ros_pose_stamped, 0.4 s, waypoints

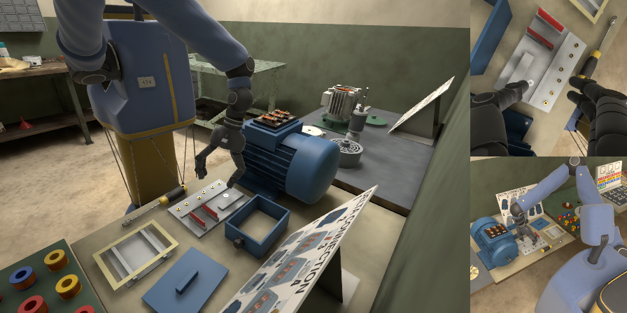R 642 -49 82, -4 -32 -95, -81 -55 22, 74, tips 0 -49 177, 15 47 178, -15 48 178. Camera 1155 -418 534, -65 57 -51, 65 76 2
pose: {position: {x: 0.6416, y: -0.0492, z: 0.0824}, orientation: {x: 0.877, y: -0.452, z: 0.055, w: 0.152}}
gripper: {position: 0.0744}
thumb: {thumb_x: 0.0000, thumb_y: -0.0493, thumb_z: 0.1766}
index: {index_x: 0.0152, index_y: 0.0473, index_z: 0.1779}
middle: {middle_x: -0.0152, middle_y: 0.0479, middle_z: 0.1778}

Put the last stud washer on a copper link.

pose: {position: {x: 0.6419, y: -0.0506, z: 0.0636}, orientation: {x: 0.878, y: -0.451, z: 0.057, w: 0.152}}
gripper: {position: 0.0741}
thumb: {thumb_x: 0.0000, thumb_y: -0.0494, thumb_z: 0.1766}
index: {index_x: 0.0152, index_y: 0.0474, index_z: 0.1783}
middle: {middle_x: -0.0152, middle_y: 0.0478, middle_z: 0.1779}
